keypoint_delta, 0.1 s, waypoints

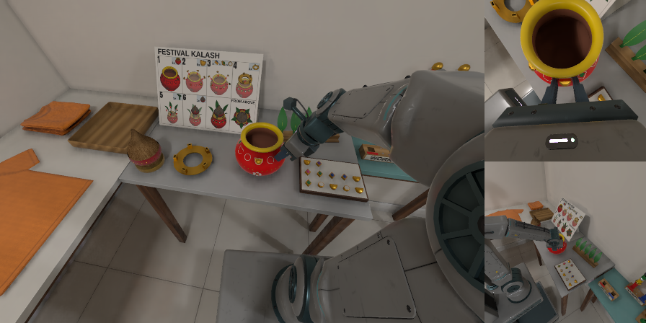R 122 439 397, -33 90 30, 63 -2 77, 29. Base. Camera 557, 0 77 64, 100 0 0

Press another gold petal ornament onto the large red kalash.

R502499499496499496502499503 B500500500
